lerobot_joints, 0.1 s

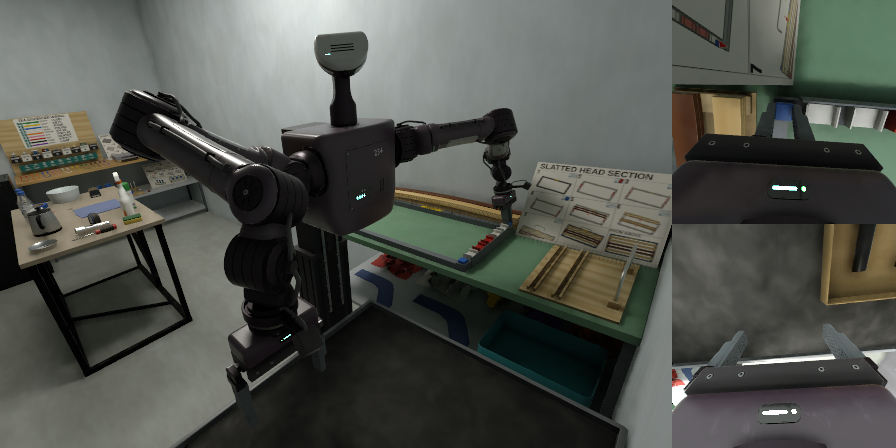R joints -3 123 -7 107 -69 29 111, 387 -475 1042, 0 0 -100, 0 -100 0, 110. L joints 100 45 117 76 66 2 -33, 254 687 844, 24 1 -97, 0 -100 -1, 24. Torso joints 734. Base. Camera 708 -632 1441, -69 60 -40, 68 72 -9
{"right_j1.pos": -3.0, "right_j2.pos": 123.4, "right_j3.pos": -7.1, "right_j4.pos": 107.0, "right_j5.pos": -69.3, "right_j6.pos": 28.8, "right_j7.pos": 111.1, "right_grip.pos": 100, "left_j1.pos": 99.7, "left_j2.pos": 45.0, "left_j3.pos": 116.8, "left_j4.pos": 76.2, "left_j5.pos": 66.0, "left_j6.pos": 2.3, "left_j7.pos": -32.5, "left_grip.pos": 22, "t1.pos": 733.7, "forward.pos": 0.0, "left.pos": 0.0, "turn_left.pos": 0.0}

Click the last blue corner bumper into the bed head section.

{"right_j1.pos": -3.1, "right_j2.pos": 123.4, "right_j3.pos": -7.1, "right_j4.pos": 106.9, "right_j5.pos": -69.3, "right_j6.pos": 28.8, "right_j7.pos": 111.1, "right_grip.pos": 100, "left_j1.pos": 99.7, "left_j2.pos": 44.9, "left_j3.pos": 116.8, "left_j4.pos": 76.2, "left_j5.pos": 66.0, "left_j6.pos": 2.3, "left_j7.pos": -32.5, "left_grip.pos": 35, "t1.pos": 733.7, "forward.pos": -0.1, "left.pos": 0.0, "turn_left.pos": 0.0}
